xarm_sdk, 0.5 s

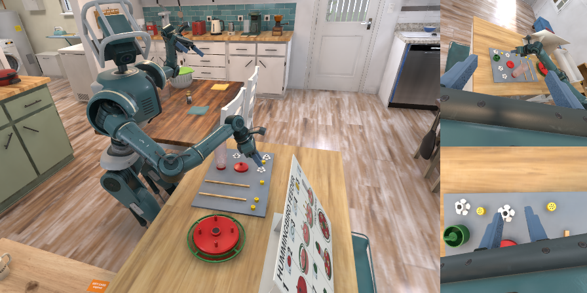R 605 -159 75, 49 2 -87, 4 -100 0, 36. L 293 244 439, 71 -59 -38, -49 -80 34, 110. Base. Camera 542 -1076 718, -9 84 -53, 100 8 -4
right.set_servo_cartesian([605.2, -158.7, 74.9, -179.8, -29.5, 2.3])
right.set_gripper_position(276)
left.set_servo_cartesian([293.2, 243.9, 439.4, 138.3, -59.0, 6.1])
left.set_gripper_position(850)
base.move(0.0, 0.0, 0.0)

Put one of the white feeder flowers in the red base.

right.set_servo_cartesian([614.9, -136.5, 72.2, -179.8, -29.7, 3.3])
left.set_servo_cartesian([293.2, 244.0, 439.3, 138.3, -59.0, 6.1])
